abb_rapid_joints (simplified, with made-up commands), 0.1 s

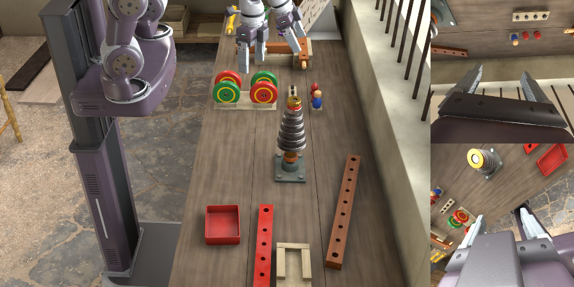R joints -22 14 13 103 0 50 51, 404 -53 1193, -1 0 -100, -49 -87 0, 78. L joints 2 21 24 94 -1 15 -14, 554 209 1134, 43 2 -90, 20 97 12, 84. Torso joints 859. Base. Camera 447 -1319 1869, -10 79 -61, 99 9 -5
T_ROB_R: MoveAbsJ [-21.5,13.7,12.6,103.5,0.3,50.5,50.8], v10, fine, tool0;
T_ROB_R: g_MoveTo 77.9;
T_ROB_L: MoveAbsJ [2.2,20.7,24.3,94.1,-0.9,15.3,-14.5], v10, fine, tool0;
T_ROB_L: g_MoveTo 84.4;
Set_torso [859.5];
Set_base [0.0,0.0,0.0];

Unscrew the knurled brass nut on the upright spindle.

T_ROB_R: MoveAbsJ [-19.9,18.0,12.8,99.8,-0.2,49.5,58.5], v200, fine, tool0;
T_ROB_R: g_MoveTo 75.9;
T_ROB_L: MoveAbsJ [0.1,19.1,29.3,97.5,-0.8,-1.0,-15.8], v200, fine, tool0;
T_ROB_L: g_MoveTo 81.7;
Set_base [-0.1,-0.1,0.0];
